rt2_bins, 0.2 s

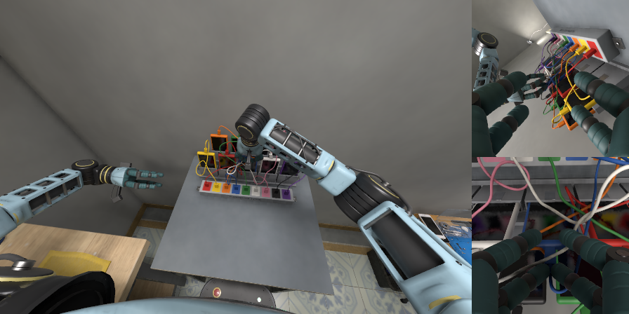R 534 13 185, 35 0 -94, 0 100 0, 15, tips 18 -15 131, 19 16 131, -19 8 128, -19 -8 128. L 402 332 151, 11 -97 -21, 58 24 -78, 42, tips 19 29 131, 19 -29 131, -19 -30 131, -19 29 131. Base. Camera 128 12 624, 66 8 -74, 13 -99 0

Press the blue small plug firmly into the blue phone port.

0 128 128 130 128 126 128 221 128 127 128 128 128 128 128 131 130 128 125 130 128 128 128 128 128 128 157 128 128 128 128 128 128 128 128 128 128 128 128 128 128 128
